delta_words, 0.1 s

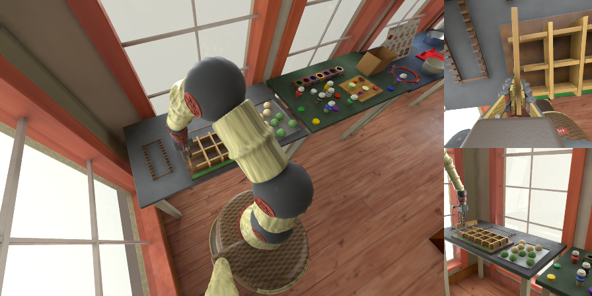R -186 811 422, -1 100 0, 94 1 34, 9. Base. Camera 1726, 0 87 50, 100 0 0

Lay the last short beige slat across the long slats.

R right 19 down 1 near 7 ccw 5 tipright 1 close 9
